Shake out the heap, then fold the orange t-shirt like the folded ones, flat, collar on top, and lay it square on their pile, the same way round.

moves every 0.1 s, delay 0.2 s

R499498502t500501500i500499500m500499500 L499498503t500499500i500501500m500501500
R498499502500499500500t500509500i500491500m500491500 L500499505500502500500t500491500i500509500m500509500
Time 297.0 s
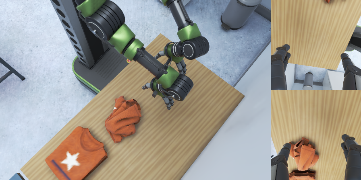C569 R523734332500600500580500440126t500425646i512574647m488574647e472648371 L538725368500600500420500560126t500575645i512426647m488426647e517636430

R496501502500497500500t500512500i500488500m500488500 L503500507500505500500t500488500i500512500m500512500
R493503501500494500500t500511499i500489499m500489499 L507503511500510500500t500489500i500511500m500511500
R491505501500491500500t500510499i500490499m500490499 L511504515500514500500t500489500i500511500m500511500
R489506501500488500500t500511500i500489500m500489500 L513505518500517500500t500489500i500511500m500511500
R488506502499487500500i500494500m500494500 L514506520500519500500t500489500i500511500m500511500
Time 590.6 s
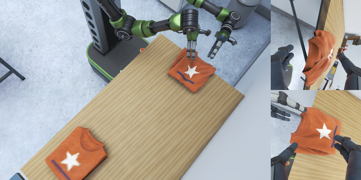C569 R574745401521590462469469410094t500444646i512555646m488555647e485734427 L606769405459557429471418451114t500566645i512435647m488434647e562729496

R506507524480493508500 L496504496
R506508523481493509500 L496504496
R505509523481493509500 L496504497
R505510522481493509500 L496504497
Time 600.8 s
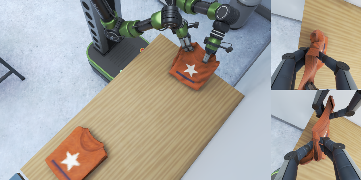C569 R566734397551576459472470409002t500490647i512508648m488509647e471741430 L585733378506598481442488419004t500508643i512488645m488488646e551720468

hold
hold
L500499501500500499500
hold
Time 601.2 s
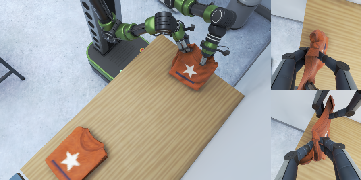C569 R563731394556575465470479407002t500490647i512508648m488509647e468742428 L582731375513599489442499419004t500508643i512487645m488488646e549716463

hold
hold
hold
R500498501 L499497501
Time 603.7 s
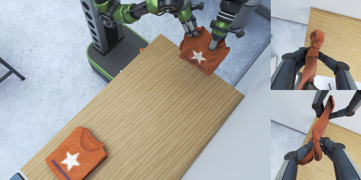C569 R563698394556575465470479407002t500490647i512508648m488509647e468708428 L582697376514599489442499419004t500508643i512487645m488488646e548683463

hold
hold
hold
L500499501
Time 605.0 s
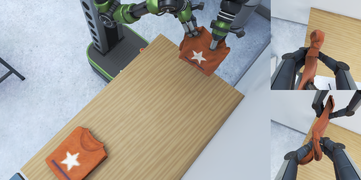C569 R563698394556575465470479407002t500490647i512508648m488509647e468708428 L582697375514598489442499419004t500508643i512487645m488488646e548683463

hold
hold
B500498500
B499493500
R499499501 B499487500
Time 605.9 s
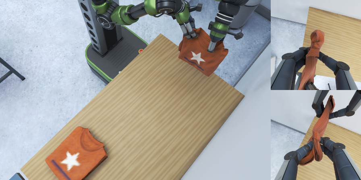C569 R561698392556575465470478407002t500490647i512508648m488509647e465708425 L580697374513598489442499419004t500508643i512487645m488488646e545683460

B497463500
B496459500
B495455499
B495451499
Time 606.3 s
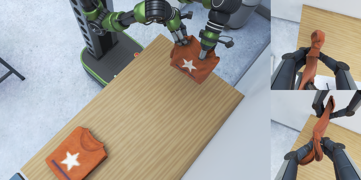C569 R550698382556575465470479407002t500490647i512508648m488509647e454708415 L569697363513598489442499419004t500508643i512487645m488488646e535683450

B495447500
B495443500
B495440500
B494438500
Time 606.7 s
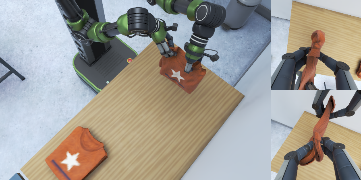C569 R534698368556575465470479407002t500490647i512508648m488509647e439708401 L553697349513598489442499419004t500508643i512487645m488488646e519683436

B493436500
B493433500
B494431500
B494430499
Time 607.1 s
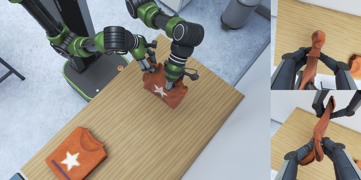C569 R514698349556575465470479407002t500490647i512508648m488509647e419708383 L533697330513599489442499419004t500508643i512487645m488488646e499683418

B493430499
B493429500
B493429500
B493429500
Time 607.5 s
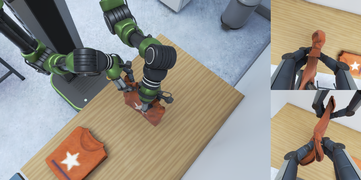C569 R491698328556575465470479407002t500490647i512508648m488509647e396708362 L510697309513599489442499419004t500508643i512487645m488488646e477683397

B493429500
B494430500
B494432499
B494434499
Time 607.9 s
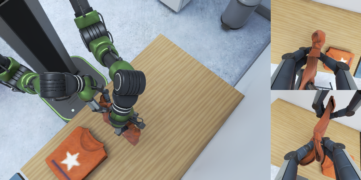C569 R468698308556575465470479407002t500490647i512508648m488509647e373708341 L487697289514598489442499419004t500508643i512487645m488488646e454683376

B494435500
B494438500
B494441500
B494444500
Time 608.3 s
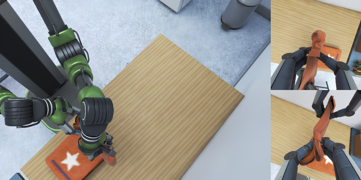C569 R447698287556575465470479407002t500490647i512508648m488509647e352708322 L466697268514599489442499419004t500508643i512487645m488488646e432683356

B495447500
B495451500
B496455500
B496459500
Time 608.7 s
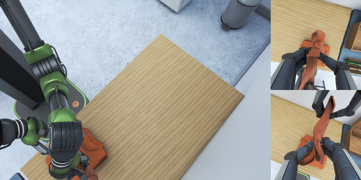C569 R428698271556575465470479407002t500490647i512508648m488509647e333708305 L447697252514598489442499419004t500508643i512487645m488488646e414683340

B497463499
B497468499
B497473500
B498478500
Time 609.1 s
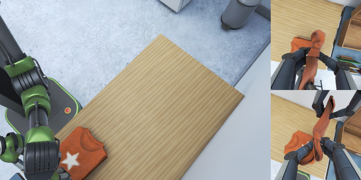C569 R416698260556575465470479407002t500490647i512508648m488509647e320708293 L435697241514599489442499419004t500508643i512487645m488488646e400683327

B498483500
B499488500
B499493500
hold
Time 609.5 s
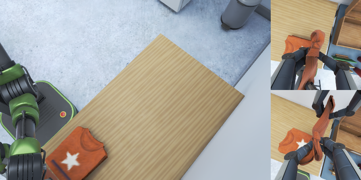C569 R407698251556575465470479407002t500490647i512508648m488509647e312708286 L426697233514598489441499419004t500508643i512487645m488488646e393683321

hold
hold
hold
hold
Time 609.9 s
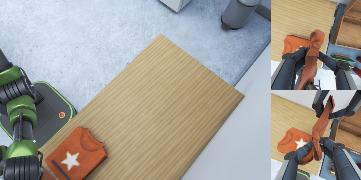C569 R406698250556575465470479407002t500490647i512508648m488509647e311708285 L425697232514599489441499419004t500508643i512487645m488488646e391683319

hold
hold
hold
hold
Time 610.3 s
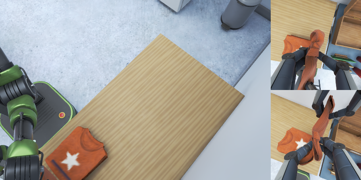C569 R406698251556575465470479407002t500490647i512508648m488509647e311708285 L425697232514598489441499419004t500508643i512487645m488488646e391683319

hold
R494500502 L494499502
R488500503 L488500503
R480502504 L481502505
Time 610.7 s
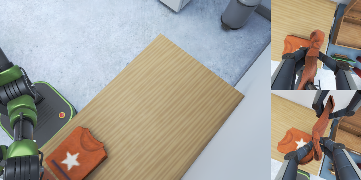C569 R406698251556575465470479407002t500490647i512508648m488509647e311708285 L425697232513598489441499419004t500508643i512487645m488488646e391683319

R476504505 L477503506
R476506506 L476506507
R478508507 L478508507
R483510507 L483510507
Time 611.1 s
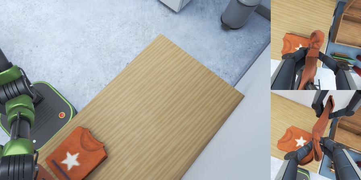C569 R401698251556575465470479407002t500490647i512508648m488509647e307709286 L420698233514598489441499419004t500508643i512487645m488488646e389685321

R487512507501500500500 L488512507
R491518507 L492517507
R494522507 L494521507
R498521507 L497521507
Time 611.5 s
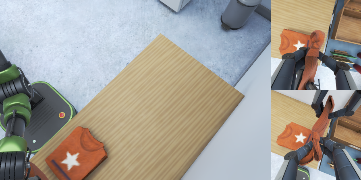C569 R395702253556575465470479407002t500490647i512508648m488509647e300711290 L414701235514598489441499419004t500508643i512487645m488488646e385689323

R501518508 L500518507
R505512510499500500500 L506512510499499501500
R509508513499500501500 L510508513
R513504517498499501500 L514504517498500502500
